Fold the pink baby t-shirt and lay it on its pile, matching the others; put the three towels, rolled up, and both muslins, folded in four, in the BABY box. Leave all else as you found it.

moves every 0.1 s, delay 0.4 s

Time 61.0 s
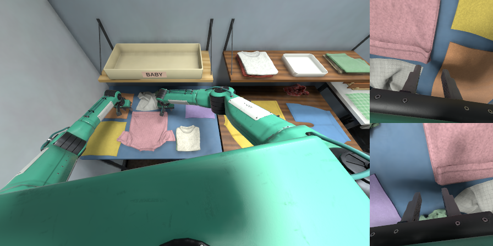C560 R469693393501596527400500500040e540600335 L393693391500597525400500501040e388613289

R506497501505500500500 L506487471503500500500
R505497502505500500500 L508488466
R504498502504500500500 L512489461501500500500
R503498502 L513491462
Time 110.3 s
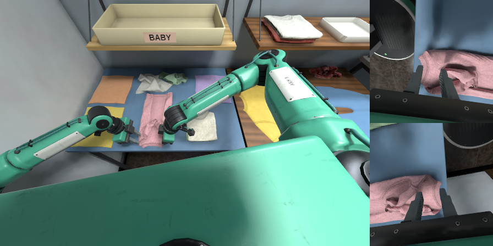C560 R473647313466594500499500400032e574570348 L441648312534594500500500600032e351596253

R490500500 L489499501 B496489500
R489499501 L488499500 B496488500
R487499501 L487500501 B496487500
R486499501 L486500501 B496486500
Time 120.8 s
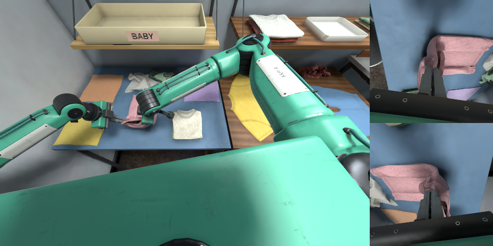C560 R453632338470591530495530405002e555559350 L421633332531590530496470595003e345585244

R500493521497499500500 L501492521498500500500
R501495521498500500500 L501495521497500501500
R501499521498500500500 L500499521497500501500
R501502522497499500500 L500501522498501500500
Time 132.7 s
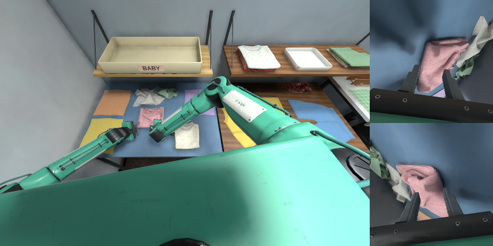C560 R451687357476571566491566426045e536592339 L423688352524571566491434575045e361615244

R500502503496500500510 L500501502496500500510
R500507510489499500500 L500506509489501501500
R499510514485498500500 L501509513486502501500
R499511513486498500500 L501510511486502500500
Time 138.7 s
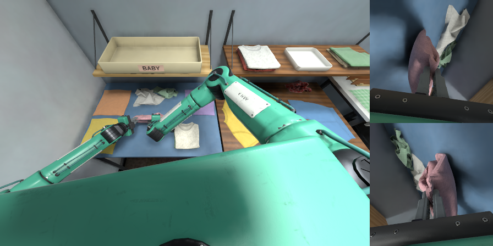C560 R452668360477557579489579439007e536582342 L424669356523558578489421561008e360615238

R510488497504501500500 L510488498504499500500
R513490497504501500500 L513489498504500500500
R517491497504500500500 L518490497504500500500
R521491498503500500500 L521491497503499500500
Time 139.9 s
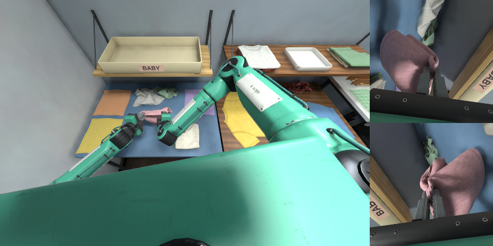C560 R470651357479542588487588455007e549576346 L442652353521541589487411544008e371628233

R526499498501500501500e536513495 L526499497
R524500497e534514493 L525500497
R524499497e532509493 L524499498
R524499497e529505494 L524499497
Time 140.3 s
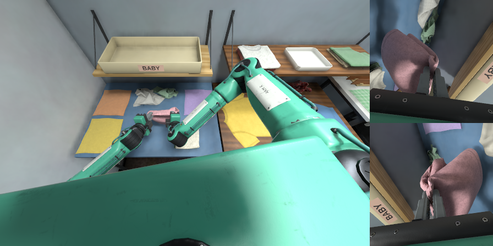C560 R482649356480540589487589457007e561578347 L454650352521539589487411543008e379634235

R524499497e531506492 L524499497
R525499497e532507490 L525499497
R525499498e530504490 L525499497
R525499497e531505488 L525500497
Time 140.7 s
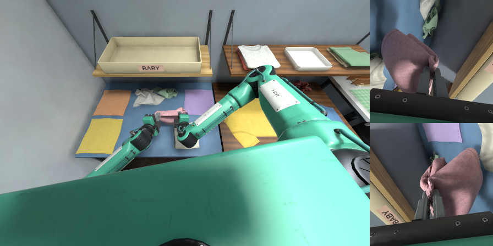C560 R493649355479540589487589457007e576584344 L464650351521539589487410543008e387639237

R525499497e531503487 L524499498
R525500497 L525499497
R524499498 L525499496
R520499497e523500489 L520499497
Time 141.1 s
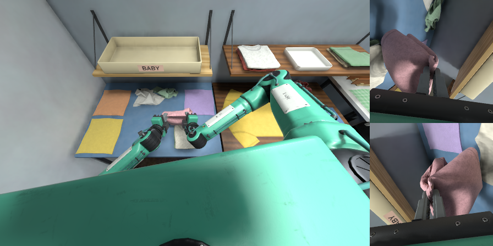C560 R503649354480540589487589457007e589586340 L475650350521539589487410543008e396644239

R510499498e514503492 L510499498
L502499499
hold
hold
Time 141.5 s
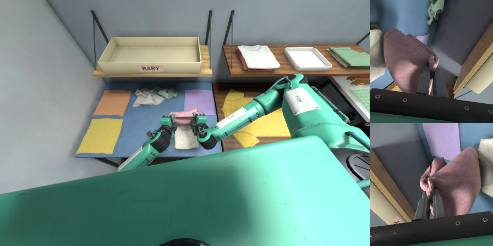C560 R514649354480540589487589457007e602586335 L486650350521539589487410543008e405647241

hold
hold
R499499499
L499499498
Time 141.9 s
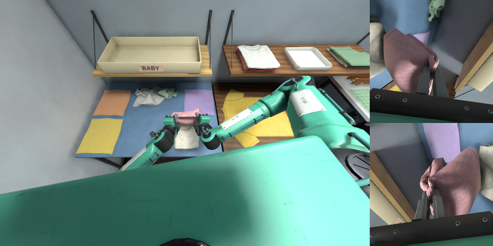C560 R517649353479540589487589457007e605586333 L488650350521539589487410543008e407648242

hold
L499499499
hold
hold
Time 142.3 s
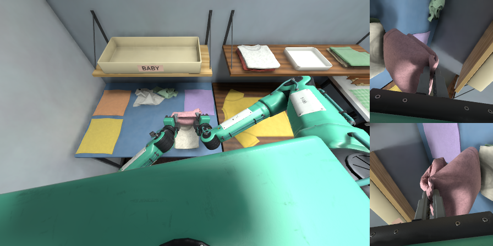C560 R517649353479540589487589457007e605586333 L488650350521539589487410543008e407648242

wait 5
R500500505 L500500506
R501501511 L500502512
R501503511 L500504512
R501505506 L500505506
R500508501500500500500 L500508501500500500500
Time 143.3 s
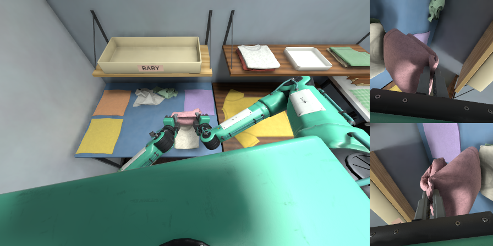C560 R517649353480540589487589457007e605586333 L488650349521539589487410543008e407648241

R499511497499500500500 L500511497499500500500
R499514494498500500500e495505501 L499514494498500500500
R500515493498499500500 L499516493497500500500
R500516491498499499500 L499516491497500500500
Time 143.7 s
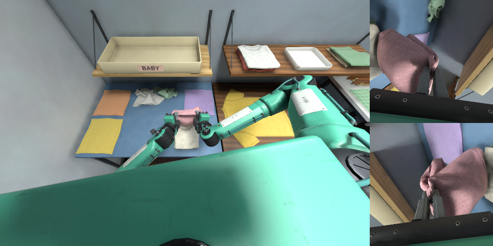C560 R517651358480540590487589457007e606585333 L488652354521539589487410543008e408648244

R500515489497500499500 L500515489498501500500
R499514486497500500500 L500515487498501500500
R499514485498500500500 L499515485498500500500
R499515483498500500500e500515493 L499515483497500500500
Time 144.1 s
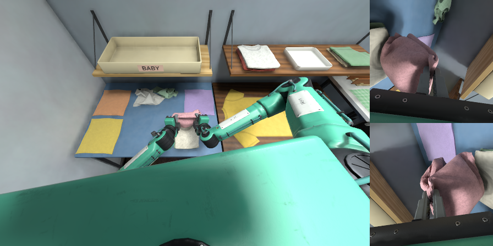C560 R517657356479542588487588455007e605588333 L488658353521542588487412545008e409648243

R500514482497499500500e504517488 L500515482497500500500
R500515482497499500500e504516489 L500515482497500500500
R500515482497500500500e499513493 L500515482497500501500
R499514482497500500500e496511496 L499515482497501501500
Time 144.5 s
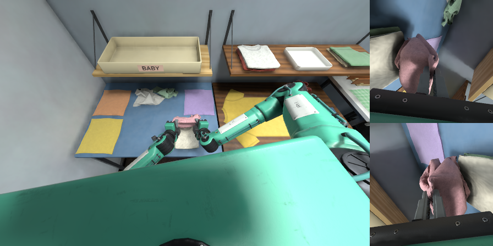C560 R517664351479546586488586451007e604593331 L488665347522545586487414549008e408648238

R499515481497499500500e497510496 L499515482497501500500
R500515481496499500500e497510495 L500516481496500500500
R500515480496500500500e497510495 L500515481496500500500
R500514480496500500500e496510495 L500514481496501500500
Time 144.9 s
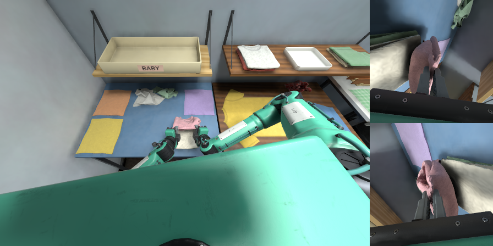C560 R517671344479550584488584447007e604600327 L488672340522550584488416553008e407649232

R500513482497499499500e497508496 L500513482496501500500
R500511484497499499500e497507497 L499511484497500500500
R500509485497500500500 L499510485497500500500
R500508485497500500500 L500508485
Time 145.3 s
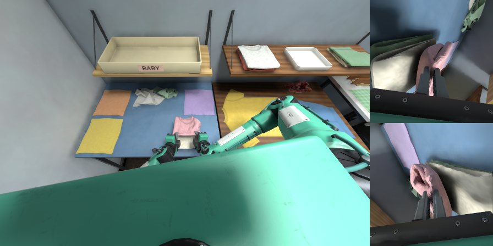C560 R517678336478555581488581442007e603604325 L488679332522554581489419558008e406649227

R500507486498500500500 L500507486498500500500
R500506487498500500500 L500506487497500500500
R500504489498500500500 L500505489
R500502494
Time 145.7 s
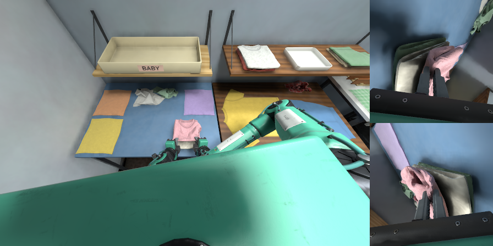C560 R517683329478559578489578438007e602608323 L488685325523559578489422562008e405648223

L499500497
hold
R499499499 L500500499
hold
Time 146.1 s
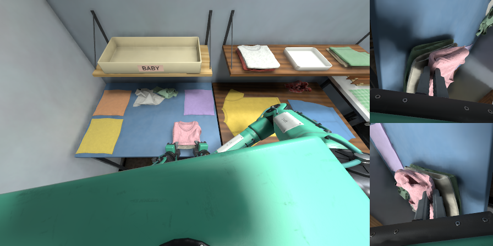C560 R517686324478561576489576436007e601611321 L488687320523561576489424564008e404648219

hold
hold
R500501497 L499501497
R499503495e503505494 L499503496
R499503495e505507491 L499504495
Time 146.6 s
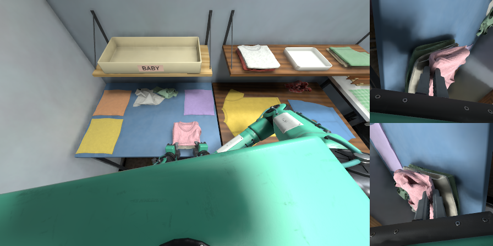C560 R517687323478561576489576436007e601611321 L488688320523561576489424564008e404648219

R500503495e505506492 L499503495
Re503504495 L499503496
hold
hold
hold
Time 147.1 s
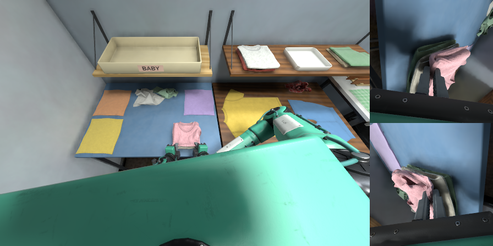C560 R517688322478561576489576436007e602613319 L488689319523560576489424564008e404647218

R500500499500500500525 L500501499499500501524
hold
R500501498
hold
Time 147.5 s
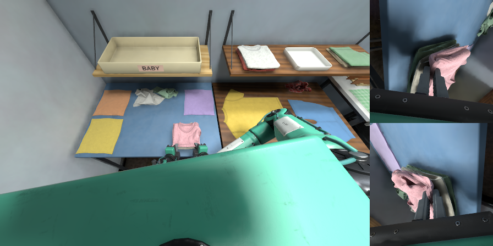C560 R517688322478561576489576436007e603614317 L488689318523560576489424564008e404647217

hold
hold
hold
hold
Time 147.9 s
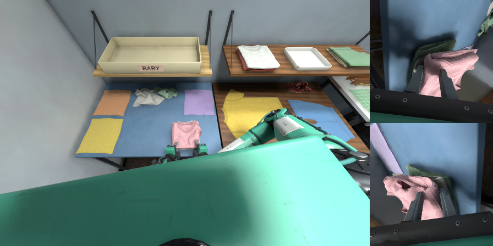C560 R517688322478561576489576436032e603614318 L488689318523561576489424564031e404647218

hold
hold
hold
hold
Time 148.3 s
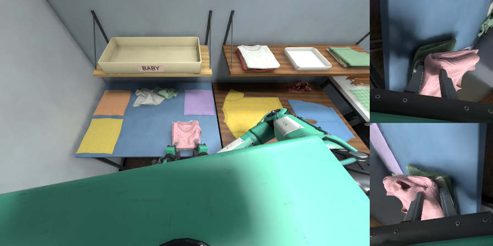C560 R517688322478561576489576436032e603614318 L488689318523561576489424564031e404647218

hold
hold
hold
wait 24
R500499499
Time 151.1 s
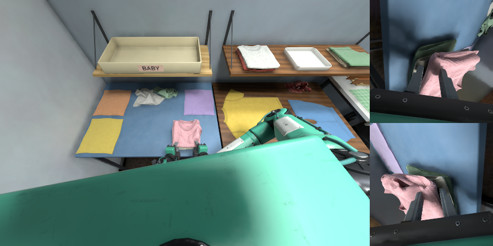C560 R517688322478561576489576436032e603614318 L488689318523561576489424564031e404647218

L499502500
R500498498 L499501499
R500497497 L499500498500500500500
R500496493 L498499494
R501494489 L498496489
R502492484 L497493483
R503490480 L497490480
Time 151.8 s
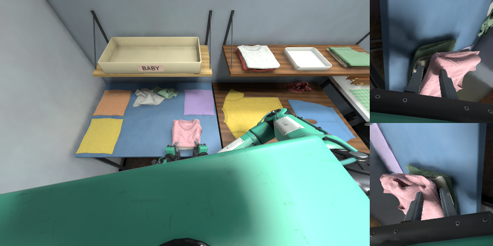C560 R517688321478561576489576436032e603614317 L488688318523561576489424564031e404647217

R503489482 L497489483
R504488488500500500500e503498500 L496488488
R505487494498500501500e506493503 L493487495499500499500
R507485499496501502500e511488503 L491485500497499498500
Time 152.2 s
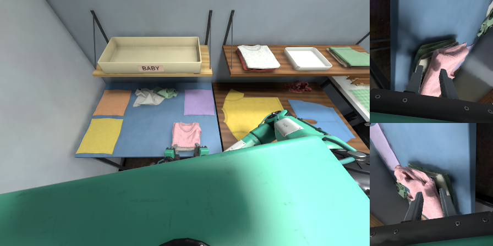C560 R517685316478561576489576436032e604615316 L487686312523561576489424564032e403646214

R509483503494503503500 L488483504494497497500
R510482504492505504500 L485481507491495496500
R512481505490506504500 L482481509489494495500e488497519
R513481506488507505500 L481481509488493495500
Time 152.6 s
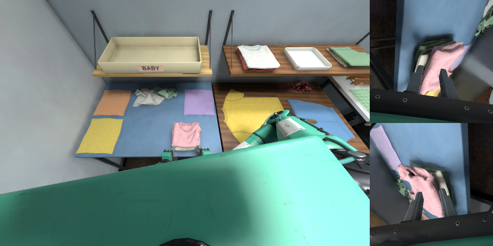C560 R519680312477563575488574434032e606614315 L485681309523562575488425565032e399644210

R512482507487508506500 L479482510488493495500
R513485507487508505500 L478484511487492494500
R512489508488508505500 L477488512487491495500
R511492509489509505500 L476492512488491495500
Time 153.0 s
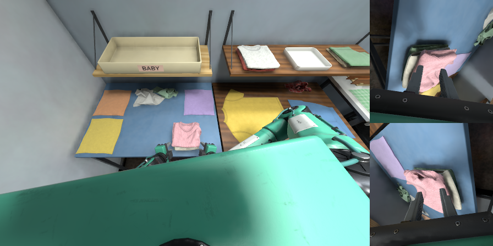C560 R524672314479571567479564426032e614607316 L478673312522571567479436574032e395643216

R510495510489509504500e513480499 L475496512489491496500
R510498512489510503500e511481500 L474498513490490497500
R510500515490510503500e510484498 L473500514490489497500
R509500517491511503500e508485500 L471500515490489497500
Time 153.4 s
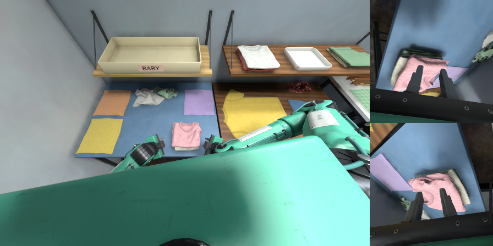C560 R530666318480581555464546419032e624596314 L468667317521581555465454581032e391642224

R510500519490512502500 L469499516490488497500
R509499522490512502500 L467499517490487498500
R509499525490513502500 L466499518491487499500
R508500526491514501500 L466499519491487499500
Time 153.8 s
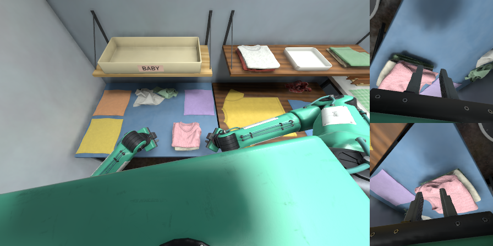C560 R534666324483588544450531419032e630588313 L457667323517588544450469581032e389641229

R508499527491514501500 L464499520491486499500
R507499526492514501500 L465499519492486499500
R504499516495509500500 L479499511495491500500
L493499503
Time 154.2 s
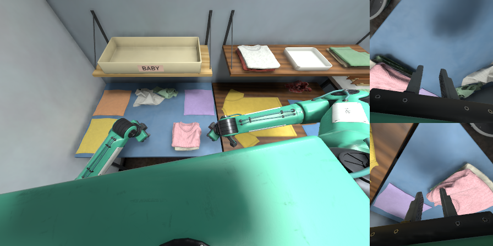C560 R538666334487593534434517427032e632582313 L442667331513593534434482573032e388640236

hold
hold
R499506501499492500495
R498513504498484500500e497496505
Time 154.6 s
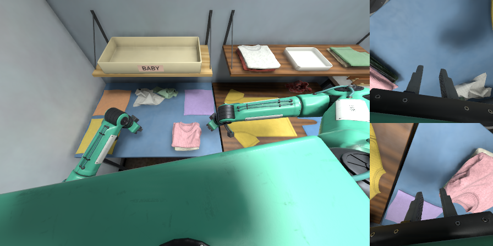C560 R541666343491596526423510437032e632580315 L431667338509596526423490563032e388639242

R498515506497482500495
R497513505497482500500
R497513503498483500500
R497514502498484501500
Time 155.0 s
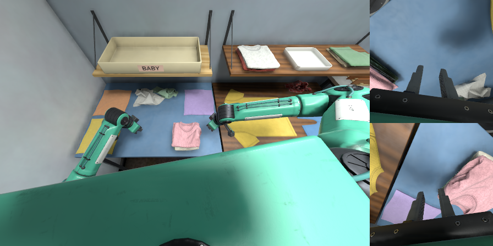C560 R541668344489597524428509431027e631580315 L431667338508596526423490563032e387639243

R496514503498485501500
R495513503499485501500
R495513501499485501500
R496514500499486501500
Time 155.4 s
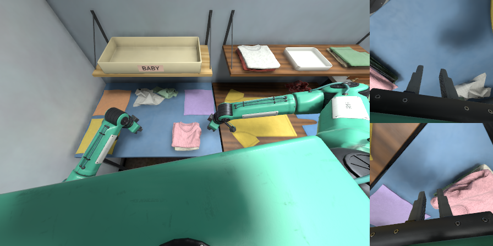C560 R540674346484597517449506414022e629579318 L431667338508596526423490563032e388639243

R495515500498486501500
R495516500498486501500e487501511
R494515501499486501500
R494515500499487501500
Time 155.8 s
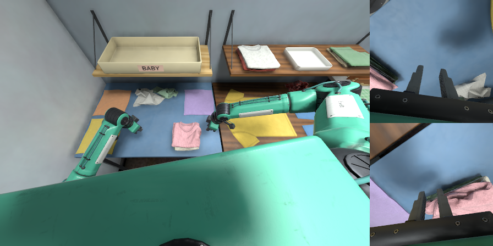C560 R538681347480597510470504405022e626580320 L431667338508596526423490563032e388639243

R493512499499490501500
R492508499499493501500
R490503499500496501500
R488500499
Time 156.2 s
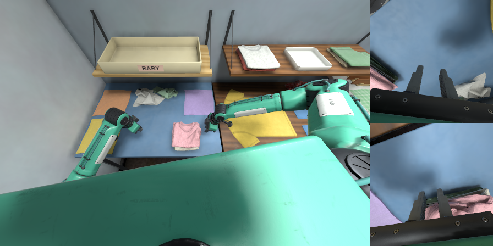C560 R535688348477597503491501400022e622581324 L431667338508596526423489563032e388639243

R486499499
R485499499
R488499499
R492499499
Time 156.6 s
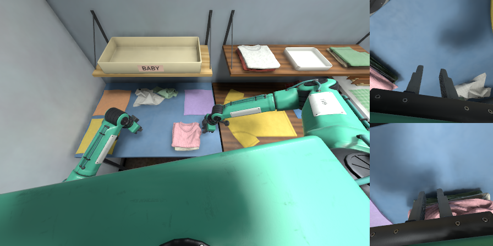C560 R531691348476597500500500400022e617583326 L431667338508596526423490563032e388639243

R501498499
R509496499
R514494499
R516493499
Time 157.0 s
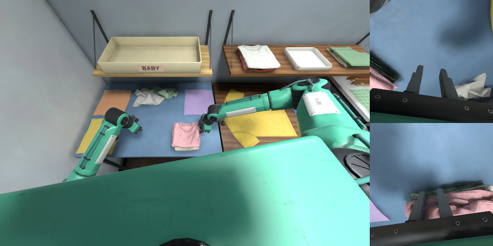C560 R526691348476597500500500400022e614585328 L431667338508596526423490563032e388639243

R516491499500502500500
R513488500500504499500
R512485501500506498500e509489497
R511483502500508498500e509488497
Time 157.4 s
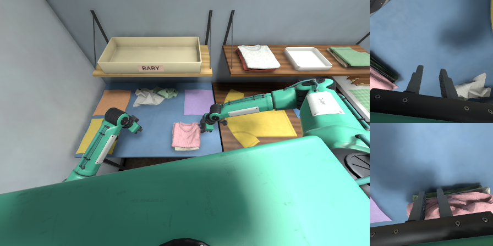C560 R530689348475597500500500400022e616584327 L431667338508596526423490563032e388639243

R511481502500511498500
R510478503501514498500
R510475503501516497500
R508475503501516497500
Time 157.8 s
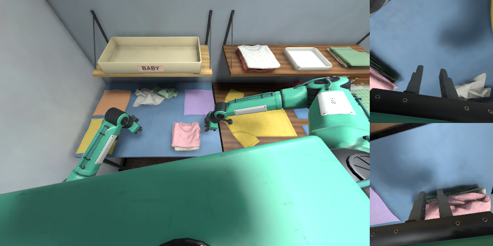C560 R536684348477597502493500400022e621579325 L431667338508596526423490563032e388639243

R504484502501511499500
R501494500
hold
hold
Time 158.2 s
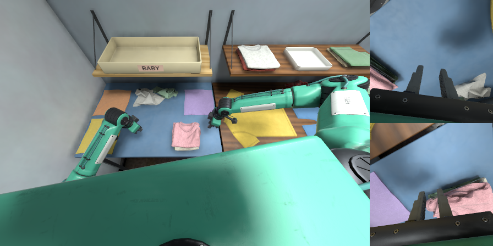C560 R540674350481598507471502404022e627575321 L431667338508596526423489563032e387639243

hold
hold
L484501500498506504540
L469503501496511507540
L464505502496513508540
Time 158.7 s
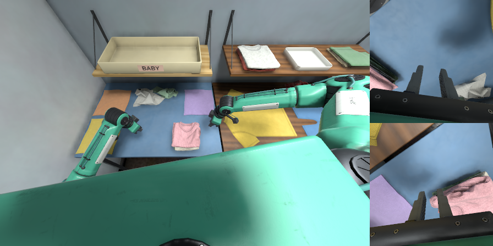C560 R541672350482598509465502406022e629574320 L431667338508596526423490563032e388639243

L465506502496514508540
L466507502495513508532
L468508501495513508500
L469509501495513507500
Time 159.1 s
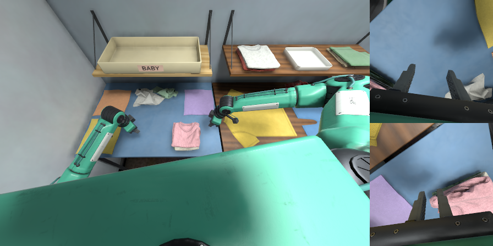C560 R541672350482598509465502406022e628574320 L422668339504598522431487572071e383636244

L470510501495512506500
L471511501496512506500
L471511501496512506500
L472513501495513506500
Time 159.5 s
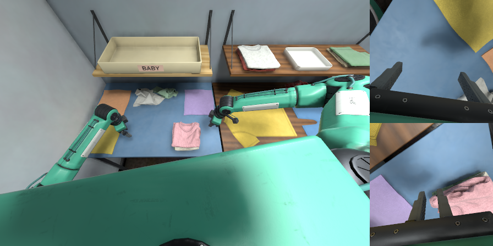C560 R541672350482598509465502406022e629574320 L408672340496599515450485585110e375629246

L471516500495513506500
L472519501495513505500
L472521501494514505500
L474521501495513505500
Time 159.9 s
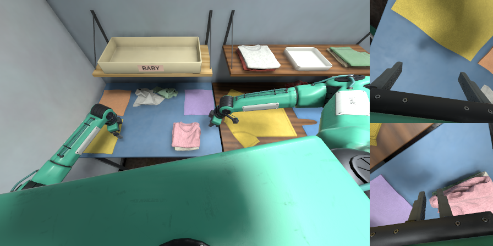C560 R541672350482598509465502406022e629574320 L395677341490599509468488594110e369624248

L476521500495511504500
L482520500496508503500
L488517500498506502500
L494514499
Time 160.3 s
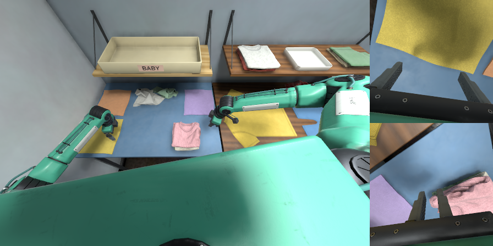C560 R541672350482598509465502406022e629574320 L383686341483599503489495599110e367620250

L497511499
L498510499
L498509499
L500507499
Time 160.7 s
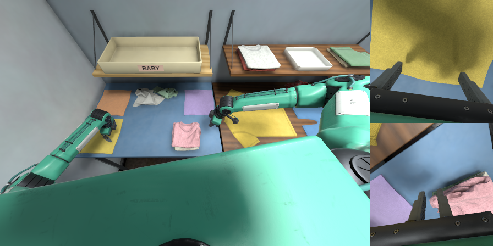C560 R541672350482598509465502406022e629574320 L376695342480598500500500600110e367620253

L500506499
hold
hold
hold
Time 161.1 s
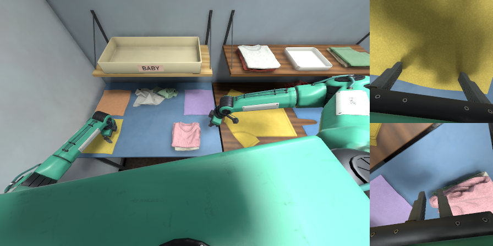C560 R541672350482598509465502406022e629574320 L375700342480598500500500600110e369621253

L507500500
L515500500
L520501500500500499500
L521501500500500498500
